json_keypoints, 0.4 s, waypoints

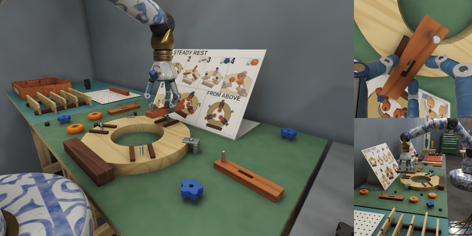R 562 199 87, -2 -2 -100, -3 100 -1, 43, tips 0 -32 147, 24 14 146, -24 14 146. Base. Camera 159 -274 279, 65 67 -35, 71 -70 -1
{"arm": {"points": [564.4, 200.9, 207.4, 562.6, 167.5, 87.9, 560.5, 230.5, 87.0], "thumb": [0.0, -31.9, 146.7], "index": [24.5, 14.5, 146.0], "middle": [-24.2, 14.4, 146.1]}, "base": [0.0, 0.0, 0.000]}

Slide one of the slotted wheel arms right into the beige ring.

{"arm": {"points": [563.8, 202.2, 202.4, 562.0, 176.8, 82.6, 560.3, 225.2, 82.2], "thumb": [0.0, -27.3, 145.3], "index": [23.3, 11.1, 145.1], "middle": [-23.1, 11.0, 145.2]}, "base": [0.2, 0.0, 0.001]}
